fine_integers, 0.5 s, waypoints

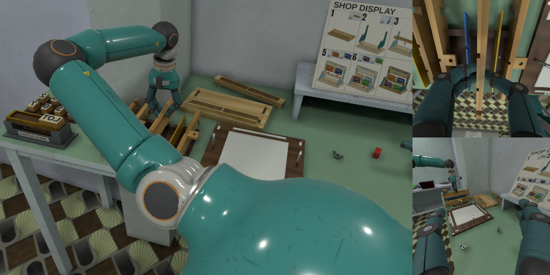R 456 -165 248, 35 93 -7, 94 -35 -1, 126, tips 0 -75 146, 12 74 147, -12 74 147. L 419 480 118, -1 4 -100, 13 -99 -4, 8, tips 0 12 145, 12 -13 146, -12 -13 146. Base. Camera -293 57 691, 72 29 -63, 40 -91 5
45560,-16457,24762,-15308,-10531,-14212,12610,0,-7489,14559,1152,7363,14674,-1152,7363,14674,41865,47972,11791,-30928,-2018,112,833,0,1222,14506,1152,-1329,14612,-1152,-1311,14624,0,0,0

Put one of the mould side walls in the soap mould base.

45561,-16480,24746,-15311,-10528,-14209,12610,0,-7487,14560,1151,7360,14675,-1151,7360,14675,40680,42152,14105,-31229,2896,203,0,0,-424,13731,1152,-38,14111,-1152,-24,14143,-21,13,0
